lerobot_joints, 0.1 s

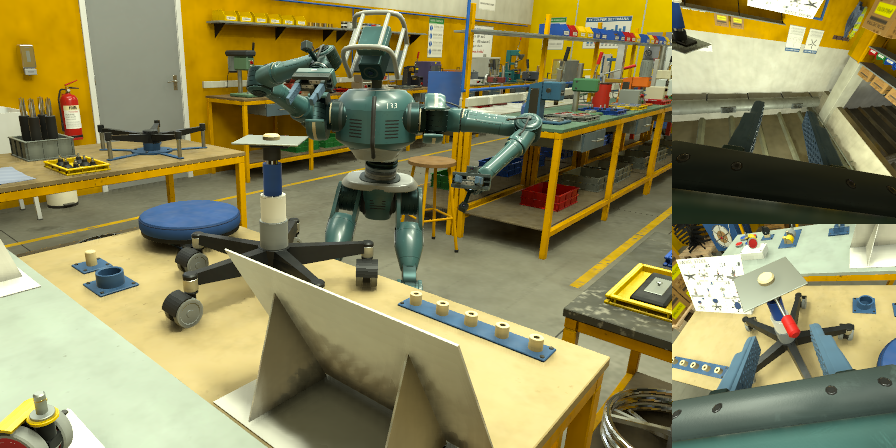R joints 118 29 -92 88 57 -85 -107, 625 -158 447, 84 -22 -49, -26 -97 -1, 57. L joints 85 77 -121 120 -69 -56 -37, 513 299 225, 94 -23 26, 24 97 1, 45. Torso joints 289. Base. Camera 2029 134 556, -94 -13 -30, -14 99 1
{"right_j1.pos": 118.4, "right_j2.pos": 28.8, "right_j3.pos": -91.7, "right_j4.pos": 88.4, "right_j5.pos": 56.7, "right_j6.pos": -84.9, "right_j7.pos": -107.0, "right_grip.pos": 52, "left_j1.pos": 85.4, "left_j2.pos": 77.1, "left_j3.pos": -121.3, "left_j4.pos": 119.9, "left_j5.pos": -69.1, "left_j6.pos": -56.0, "left_j7.pos": -36.9, "left_grip.pos": 41, "t1.pos": 289.2, "forward.pos": 0.0, "left.pos": 0.0, "turn_left.pos": 0.0}

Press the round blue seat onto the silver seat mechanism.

{"right_j1.pos": 118.4, "right_j2.pos": 28.8, "right_j3.pos": -91.7, "right_j4.pos": 88.5, "right_j5.pos": 56.7, "right_j6.pos": -84.9, "right_j7.pos": -107.0, "right_grip.pos": 52, "left_j1.pos": 85.5, "left_j2.pos": 77.1, "left_j3.pos": -121.3, "left_j4.pos": 120.0, "left_j5.pos": -69.0, "left_j6.pos": -56.0, "left_j7.pos": -37.1, "left_grip.pos": 41, "t1.pos": 289.2, "forward.pos": -15.3, "left.pos": 28.0, "turn_left.pos": -1.9}
